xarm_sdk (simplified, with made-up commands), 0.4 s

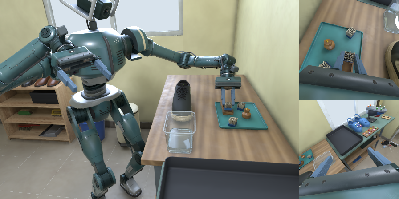R 484 -245 314, 83 15 -53, 18 -98 0, 110. L 565 350 57, 42 -49 -77, -76 -65 0, 29. Base. Camera 1064 -482 517, -72 55 -42, 63 77 -7
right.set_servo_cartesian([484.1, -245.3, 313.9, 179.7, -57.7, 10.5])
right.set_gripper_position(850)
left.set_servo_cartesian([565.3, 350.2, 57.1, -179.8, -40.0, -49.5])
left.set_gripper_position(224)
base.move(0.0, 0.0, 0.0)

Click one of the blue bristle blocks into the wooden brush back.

right.set_servo_cartesian([484.1, -245.4, 313.8, 179.7, -57.7, 10.5])
left.set_servo_cartesian([565.3, 350.2, 50.9, -179.8, -40.0, -49.5])
left.set_gripper_position(0)
base.move(0.1, 0.1, 0.0)
